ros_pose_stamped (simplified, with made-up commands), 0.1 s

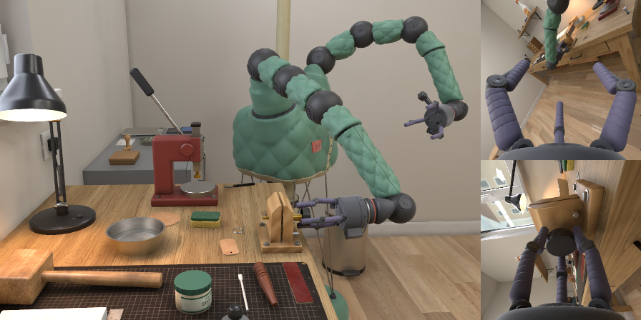R 481 -566 62, -66 -75 -6, -28 32 -91, 46. L 509 64 205, -13 -99 -7, -96 14 -25, 102. Camera 1032 -1390 487, -65 71 -28, 74 68 0
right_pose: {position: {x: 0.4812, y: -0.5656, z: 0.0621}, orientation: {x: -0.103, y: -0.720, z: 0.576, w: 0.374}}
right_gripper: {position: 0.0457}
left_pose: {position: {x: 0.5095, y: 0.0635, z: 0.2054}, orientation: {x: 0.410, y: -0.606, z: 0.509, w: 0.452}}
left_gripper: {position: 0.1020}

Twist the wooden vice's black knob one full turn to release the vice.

right_pose: {position: {x: 0.4821, y: -0.5656, z: 0.0615}, orientation: {x: -0.011, y: -0.725, z: 0.535, w: 0.433}}
right_gripper: {position: 0.0749}
left_pose: {position: {x: 0.5092, y: 0.0636, z: 0.2056}, orientation: {x: 0.410, y: -0.606, z: 0.510, w: 0.452}}
